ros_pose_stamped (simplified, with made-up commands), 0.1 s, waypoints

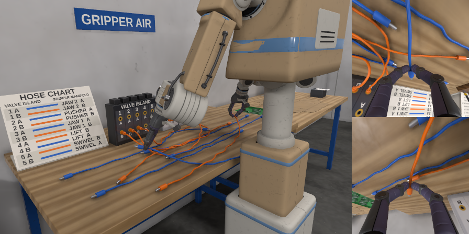R 366 -298 66, 38 -22 -90, 51 86 0, 3, tips 0 -10 146, 0 9 147. L 362 303 66, 37 23 -90, -52 85 0, 2, tips 0 10 148, 0 -9 148. Base. Camera -351 815 416, 70 -66 -27, -69 -72 -3
right_pose: {position: {x: 0.3657, y: -0.2978, z: 0.0659}, orientation: {x: 0.256, y: 0.940, z: -0.060, w: 0.216}}
right_gripper: {position: 0.0027}
right_thumb: {thumb_x: 0.0000, thumb_y: -0.0104, thumb_z: 0.1464}
right_index: {index_x: 0.0000, index_y: 0.0089, index_z: 0.1470}
left_pose: {position: {x: 0.3624, y: 0.3030, z: 0.0661}, orientation: {x: -0.264, y: 0.938, z: 0.061, w: 0.216}}
left_gripper: {position: 0.0017}
left_thumb: {thumb_x: 0.0000, thumb_y: 0.0098, thumb_z: 0.1478}
left_index: {index_x: 0.0000, index_y: -0.0085, index_z: 0.1485}
base: {forward: 0.0000, left: 0.0000, turn_left: 0.000}

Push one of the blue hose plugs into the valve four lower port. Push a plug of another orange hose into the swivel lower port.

right_pose: {position: {x: 0.3722, y: -0.2764, z: 0.0659}, orientation: {x: 0.257, y: 0.941, z: -0.060, w: 0.213}}
right_gripper: {position: 0.0000}
right_thumb: {thumb_x: 0.0000, thumb_y: -0.0037, thumb_z: 0.1438}
right_index: {index_x: 0.0000, index_y: -0.0016, index_z: 0.1425}
left_pose: {position: {x: 0.3769, y: 0.2892, z: 0.0661}, orientation: {x: -0.264, y: 0.938, z: 0.061, w: 0.216}}
left_gripper: {position: 0.0000}
left_thumb: {thumb_x: 0.0000, thumb_y: -0.0012, thumb_z: 0.1433}
left_index: {index_x: 0.0000, index_y: 0.0054, index_z: 0.1424}
base: {forward: 0.0001, left: -0.0001, turn_left: 0.000}
